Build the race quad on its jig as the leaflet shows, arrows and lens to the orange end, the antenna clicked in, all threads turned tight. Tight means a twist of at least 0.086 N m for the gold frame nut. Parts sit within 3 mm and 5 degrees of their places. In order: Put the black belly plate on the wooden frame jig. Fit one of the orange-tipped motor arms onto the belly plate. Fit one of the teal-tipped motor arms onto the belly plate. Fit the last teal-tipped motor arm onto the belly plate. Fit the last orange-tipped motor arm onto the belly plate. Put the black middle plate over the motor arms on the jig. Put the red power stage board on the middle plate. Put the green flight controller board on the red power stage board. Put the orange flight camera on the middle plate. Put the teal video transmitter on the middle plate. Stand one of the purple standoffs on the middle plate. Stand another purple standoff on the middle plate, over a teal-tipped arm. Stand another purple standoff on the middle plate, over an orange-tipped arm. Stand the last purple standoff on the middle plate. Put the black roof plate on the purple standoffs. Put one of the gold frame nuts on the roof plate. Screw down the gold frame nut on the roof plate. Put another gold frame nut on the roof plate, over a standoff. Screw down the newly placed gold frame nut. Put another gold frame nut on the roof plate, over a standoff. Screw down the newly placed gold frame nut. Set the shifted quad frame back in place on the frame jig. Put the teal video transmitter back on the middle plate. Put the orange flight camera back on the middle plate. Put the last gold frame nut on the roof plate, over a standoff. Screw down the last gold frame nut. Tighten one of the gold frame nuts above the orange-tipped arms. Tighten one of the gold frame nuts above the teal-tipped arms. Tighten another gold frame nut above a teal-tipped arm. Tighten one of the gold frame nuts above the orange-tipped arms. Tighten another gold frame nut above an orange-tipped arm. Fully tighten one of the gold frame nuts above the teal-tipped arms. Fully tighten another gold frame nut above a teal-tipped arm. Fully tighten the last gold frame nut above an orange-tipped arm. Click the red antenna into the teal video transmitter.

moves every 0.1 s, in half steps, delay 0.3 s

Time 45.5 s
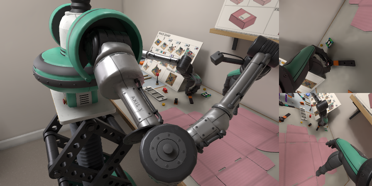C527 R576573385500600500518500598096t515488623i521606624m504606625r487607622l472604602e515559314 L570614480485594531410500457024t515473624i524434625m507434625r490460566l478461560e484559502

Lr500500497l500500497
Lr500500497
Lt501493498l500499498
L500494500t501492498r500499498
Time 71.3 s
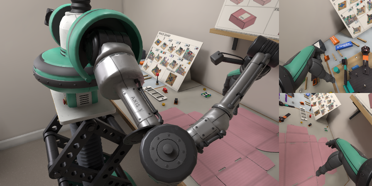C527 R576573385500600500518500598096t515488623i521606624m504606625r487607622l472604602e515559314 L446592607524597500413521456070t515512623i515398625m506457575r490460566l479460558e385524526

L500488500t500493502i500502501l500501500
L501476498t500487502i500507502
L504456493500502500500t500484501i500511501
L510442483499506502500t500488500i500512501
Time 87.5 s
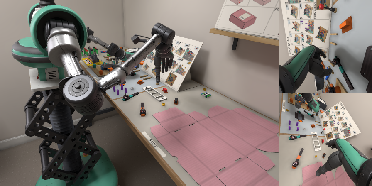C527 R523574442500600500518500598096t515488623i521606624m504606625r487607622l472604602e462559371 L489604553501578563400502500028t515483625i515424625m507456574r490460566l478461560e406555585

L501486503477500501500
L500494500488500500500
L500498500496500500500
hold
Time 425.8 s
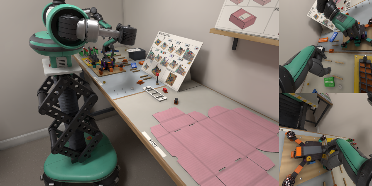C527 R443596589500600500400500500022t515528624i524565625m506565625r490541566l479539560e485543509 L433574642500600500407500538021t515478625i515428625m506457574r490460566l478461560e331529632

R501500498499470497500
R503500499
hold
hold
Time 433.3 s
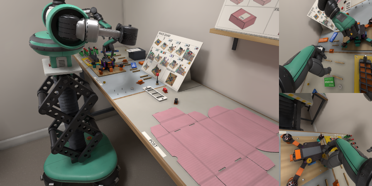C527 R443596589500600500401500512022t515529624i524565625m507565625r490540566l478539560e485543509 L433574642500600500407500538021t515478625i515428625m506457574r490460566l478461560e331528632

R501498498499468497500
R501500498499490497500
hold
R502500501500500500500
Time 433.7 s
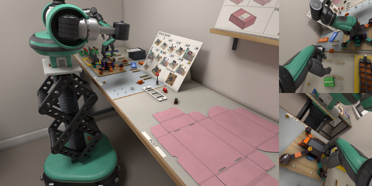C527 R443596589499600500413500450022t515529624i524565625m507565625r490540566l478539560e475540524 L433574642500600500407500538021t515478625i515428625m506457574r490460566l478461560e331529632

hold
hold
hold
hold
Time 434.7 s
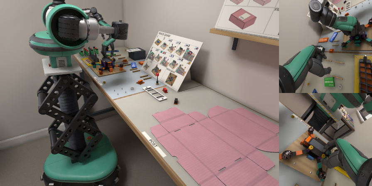C527 R443596589500600500416500446022t515529624i524565625m507565625r490540566l478539560e474540525 L433574642500600500407500538021t515478625i515428625m506457574r490460566l478461560e331529632

Rt500505500i500496500m500495500
hold
Rt500505500i500495500m500495500
Rt500499500i500495500m500495500
Rt500501500i500497500m500499500
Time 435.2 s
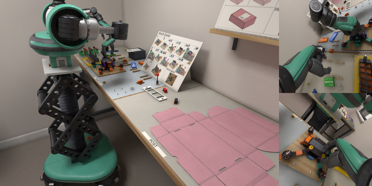C527 R443596589500600500416500446019t515530624i524564625m507564625r490540566l478539560e474540525 L433574642500600500407500538021t515478625i515428625m506457574r490460566l478461560e331529632

R498500499t500505498i499500499m500499499r500500499l500500499
Rt501510497i499499499m500498498r500500497l501500497
Rt501507498i499500499m500499499
Ri500499500r500500497l501500497
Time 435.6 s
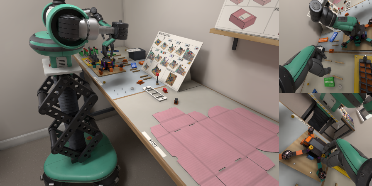C527 R443596589500600500416500446011t515532625i524558625m507558626r490540566l478539560e474540525 L433574642500600500407500538021t515478625i515428625m506457574r490460566l478461560e331529632

Rt500507498m500498499r500500497
Rt500508498i500498499r500500497l500500498
Rt501509497i500497499m499497499r500500497l500500498
R499500497500514500500t501510497r500500497l500501498
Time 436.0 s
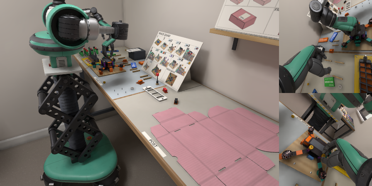C527 R443596589500600500416500446009t515534624i523559625m507558624r490540563l479539557e474540525 L433574642500600500407500538021t515478625i515428625m506457574r490460566l478461560e331529632

R499500497500536500500r500501497l500501498
R499500497500566500500t501510497i499497499l500501498e545506449
R499500497500592500500l500501498
R499500497502608501500t502510497r499501499
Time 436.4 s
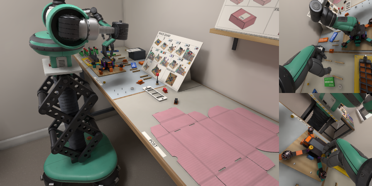C527 R443596589500600500414500450008t515534624i524558624m506557624r490540559l479540554e474540524 L433574642500600500407500538021t515478625i515428625m506457574r490460566l478461560e331529632

R499500497502612501500l500501499e554494406
R499500497502606501500r500501499
R499498497502598501500m500497499r500502499
R498500499502592501500e524456454
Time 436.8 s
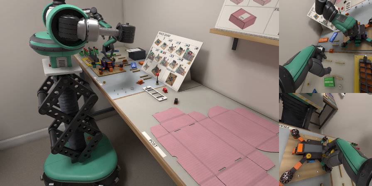C527 R443596589501600500400501508007t514535624i523558624m506557624r490541557l478541552e485542510 L433574642500600500407500538021t515478625i515428625m506457574r490460566l478461560e331529632

R498500499501588503500e515470467
R498500499501584503500e507516474
R498500499500586500500e499546484
R498500499501592498500
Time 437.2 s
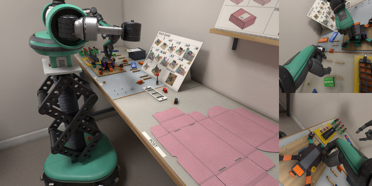C527 R443596589501600499431501573007t514536623i523558624m506557624r490543556l478542551e492535496 L433574642500600500407500538021t515478625i515428625m506457574r490460566l478461560e331529632

R500500500501598498500
R499500502501604498500t503508498i499495498
R499500502501610498500
R499500502501612498500
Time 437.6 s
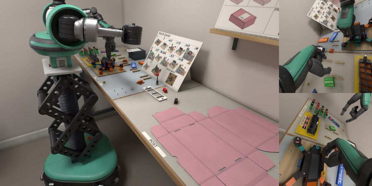C527 R443596589500600499489501599007t514536623i524559625m506558625r490543556l478542551e493540494 L433574642500600500407500538021t515478625i515428625m506457574r490460566l478461560e331529632

R499500502501608498500e446530580
R500498500499588497500
R500498500499562497500
R500500500498532499500
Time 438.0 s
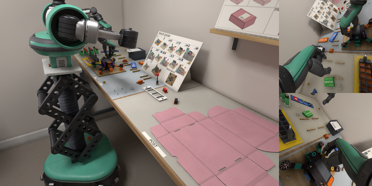C527 R443596589499600500562500578007t515536624i523558624m506557624r490543556l478542551e486548506 L433574642500600500407500538021t515478625i515428625m506457574r490460566l478461560e331529632

hold
hold
hold
Rt501506498i499497499m500498499
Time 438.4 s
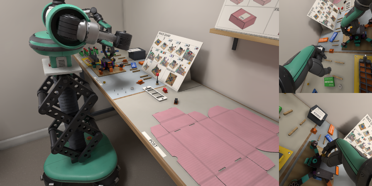C527 R443596589500600500591500541007t515536624i523558624m506557624r490543556l478542551e478552516 L433574642500600500407500538021t515478625i515428625m506457574r490460566l478461560e331528632

R500498500t500502500i500499500m500499500
Rt500499500i500501500m500501500
Rt500499500i500501500m500501500
Rt500498500i500502500m500502500
Rt500498500i500503500m500503500
Rt500497500i500503500m500504500
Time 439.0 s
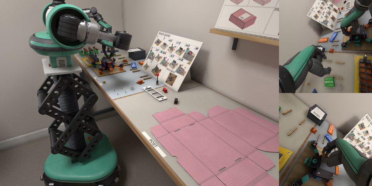C527 R443596589500600500591500541009t515534624i524560625m506558625r490543556l478542551e478552516 L433574642500600500407500538021t515478625i515428625m506457574r490460566l478461560e331528632

Rt500496500m500505500r500499502l500499502
Rr500499504l501498503
Ri500501500r500497505l501498506
R500500500500496500500i500502500r500499506
R500500500500476500500i500502501m501501501l500500503
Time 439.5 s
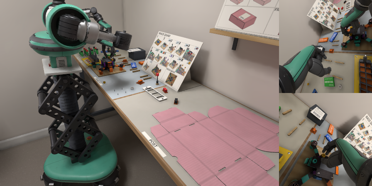C527 R443596589500600500591500541017t515531624i524563625m506563625r490543556l478542552e478552516 L433574642500600500407500538021t515478625i515428625m506457574r490460566l478461560e331528632

R501498498500450500500r500501503l500500502
R502498496500422500500t500499500r500500502l500500502e549470442
R501500498500400500500
R501498498501392503500r500499501e549468420
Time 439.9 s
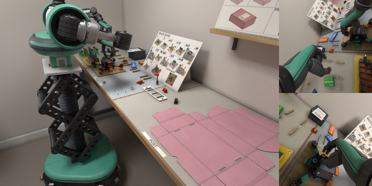C527 R443596589500600500588500547021t515529624i524565625m506565625r490541563l479540557e479551515 L433574642500600500407500538021t515478625i515428625m506457574r490460566l478461560e331528632

R501498498501390503500
R501498498502394501500r500500501
R500498500502400501500e518456466
R502500501499408502500
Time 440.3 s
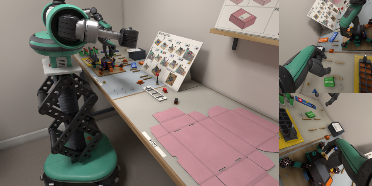C527 R443596589500600499540501592022t514529624i524566626m507565626r490540565l478539559e489545501 L433574642500600500407500538021t515478625i515428625m506457574r490460566l478461560e331529632

R504496502501414503500
R501498503501414503500
R501498503501412503500
R500500500499408502500
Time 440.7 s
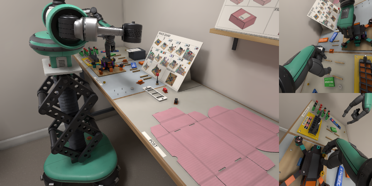C527 R443596588501600499467501594022t514529624i524566626m507565626r490540566l478540559e493537493 L433573642500600500407500538021t515478625i515428625m506457574r490460566l478461560e331528632

R498500499500400500500
R497500501500392500500e461512579
R497500501500390500500
R499498502500390500500
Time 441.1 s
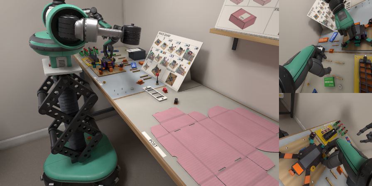C527 R443596589500600499417501556022t514529624i524566626m507565626r490540566l478540559e490542499 L433574642500600500407500538021t515478625i515428625m506457574r490460566l478461560e331529632

R499498502500406500500e444480576
R499498502501430498500
R500500500499460497500e473480533
hold
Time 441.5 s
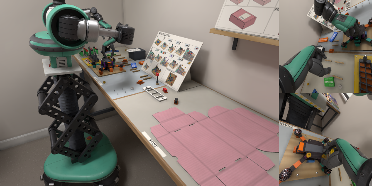C527 R443596589499600500402499479022t514528624i524566626m507565626r490540566l478540559e480543516 L433574642500600500407500538021t515478625i515428625m506457574r490460566l478461560e331529632

hold
hold
Rt501501501i500498500m500497500
R500502500t501504501i500494500m500494500
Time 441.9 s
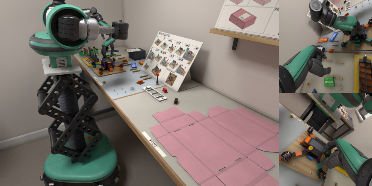C527 R443596589500600500415500448022t514528624i524566626m507565626r490540566l478540559e474540524 L433574642500600500407500538021t515478625i515428625m506457574r490460566l478461560e331529632

Rt500505500m500494500
Rt500506500i500494500m500494500
Rt500503499i500499499m500499499
R499500497500502500500t501507498i499498499m500498498r500500498l501500499
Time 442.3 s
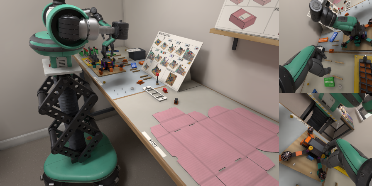C527 R443596589500600500414500448018t515530625i524563626m507563626r490540566l478540559e474540525 L433574642500600500407500538021t515478625i515428625m506457574r490460566l478461560e331529632

R499500497500522500500t501510496i499497498m499497497r500500497l501500497
R498500499500546500500t501511496m499496498r500500497
R499500497500576500500i500496499r500500497l501500497
R499498497502598501500r500500497e560504416
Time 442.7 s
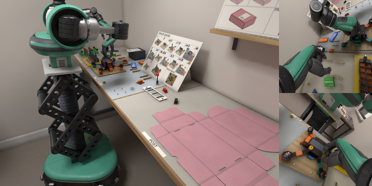C527 R443596589500600500414500449010t515533624i523559625m507558625r490540566l479540559e474540524 L433574642500600500407500538021t515478625i515428625m506457574r490460566l478461560e331529632

R499498497502608501500m500498500r500500497l500500498
R499498497502610501500t502509498i499496499r500500497l500500498
R499498497502604501500m500497499l500500498e539476423
R501498498502594501500m500496499r500501497l500501498
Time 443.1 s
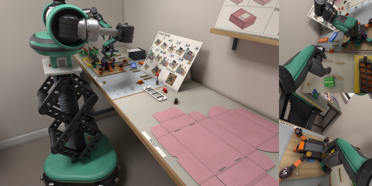C527 R443597589501600500400501497007t514535623i524558625m506557624r490540562l479540556e484542513 L433574642500600500407500538021t515478625i515428625m506457574r490460566l478461560e331529632

R500498500502588501500
R498500499502582501500e511472474
R499500497500578500500i499495498r499501499l500501499e506514480
R498500499499586502500e495564488
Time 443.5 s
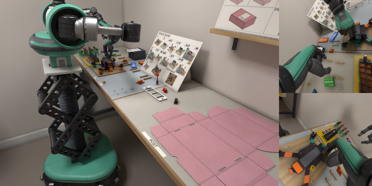C527 R443596589501600500425501566007t514536624i524558625m506557625r490540558l479540553e492537497 L433574642500600500407500538021t515478625i515428625m506457574r490460566l478461560e331528632

R498500499500598500500
R500498500501606498500t503509497r500501499
R499500502501610498500
R499500502500612500500
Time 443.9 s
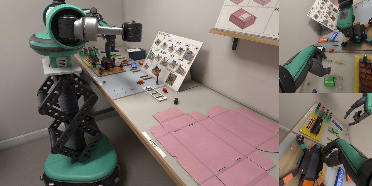C527 R443596589500600499476501597007t514536624i524557625m506557625r490542557l478541552e493539493 L433574642500600500407500538021t515478625i515428625m506457574r490460566l478461560e331529632

R499498502500612500500e451524585
R499498502499598497500
R498498499499576497500
R498498499498548499500e470510539
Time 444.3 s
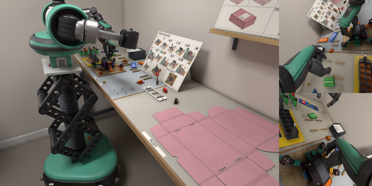C527 R443596589499600500553500585007t514535624i524558625m506557625r490542556l478542551e487548503 L433574642500600500407500538021t515478625i515428625m506457574r490460566l478461560e331528632

hold
hold
hold
Ri498494498r500501500l500500499
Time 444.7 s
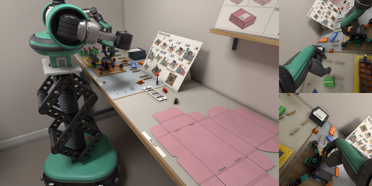C527 R443596589500600501590500544007t514536624i524557625m506558625r490542556l478542551e479551515 L433574642500600500407500538021t515478625i515428625m506457574r490460566l478461560e331529632

Lt500501500i500498500m500500501
Lt500509502i501489502m499499514
Lt500521501i503478501m499487534
Lt500528499i507473499m499456546
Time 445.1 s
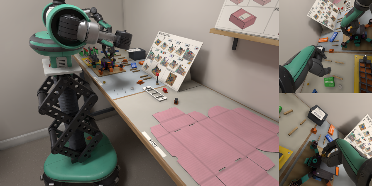C527 R443596589500600500591500542007t514536624i523557625m506558625r490543556l478542551e478551516 L433574642500600500407500538021t515478625i515428625m506457574r490460566l478461560e331529632

Rt504508498 Lt500524497i506479497m501446534
Li505489497m501453514
Lm501475502
hold
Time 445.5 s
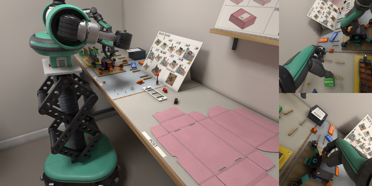C527 R443596589500600500591500542007t514536624i523558625m506558625r490543556l478542551e478551516 L433574642500600500407500538073t515503625i520401626m505430619r490460566l478461560e331529632

hold
R498498499500502500500 L500500500t500497501i501498500
Rt502504499i500497499m500498499 L504502509500496500500t500490502i501503500m500506500
Rt500499500i500501500m500501500 L509506521500490500500t500485501i500509500m500512500
L518514539500480500500t500488500i500511500m500511500
